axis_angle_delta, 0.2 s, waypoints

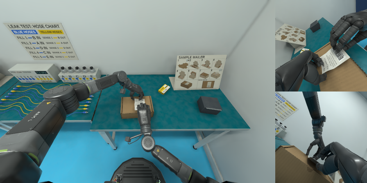R 437 -17 112, 85 5 -53, 52 10 85, 17, tips 15 30 124, 21 62 126, 4 63 125, -13 62 121, -28 65 109. L 533 8 94, -5 2 -100, -10 100 2, 31, tips 15 -24 124, 21 -69 126, 5 -71 126, -13 -70 122, -28 -72 109. Base. Head 0 47. Camera 78 0 677, 67 0 -74, 0 -100 0

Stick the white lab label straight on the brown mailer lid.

right position: -3.8 -0.3 1.3; rotation: 0.31 0.73 -0.61 0.1; gripper: 1.5; thumb: 0.0 0.3 0.0; index: 0.0 0.0 0.0; middle: 0.0 0.0 0.0; ring: 0.0 0.0 0.0; little: 0.0 0.0 0.0
left position: -0.1 0.2 -0.4; rotation: 0.86 0.51 0.09 0.6; gripper: 3.2; thumb: 0.0 0.0 0.0; index: 0.0 -0.1 0.0; middle: -0.1 -0.3 0.1; little: 0.0 0.0 0.0
base: 0.1 0.0 0.0
head: -0.2 -0.1
